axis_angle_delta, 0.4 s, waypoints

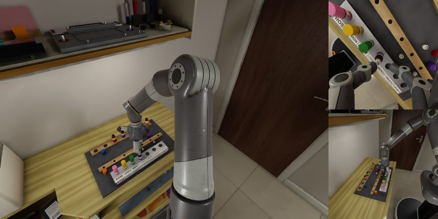R 521 -60 123, -7 5 -100, 81 -59 -8, 26, tips 0 -26 176, 30 115 165, 0 24 178, -30 116 164. Base. Camera 11 109 841, 64 -42 -65, -56 -83 0

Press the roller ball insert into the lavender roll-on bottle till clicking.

position: 0.9 -0.8 -1.2; rotation: 0.53 0.85 0.03 3.3; gripper: 2.7; thumb: 0.0 0.0 0.0; index: 0.0 0.9 -0.8; middle: 0.0 0.0 0.0; ring: 0.0 0.8 -0.7
base: 0.0 0.0 0.0
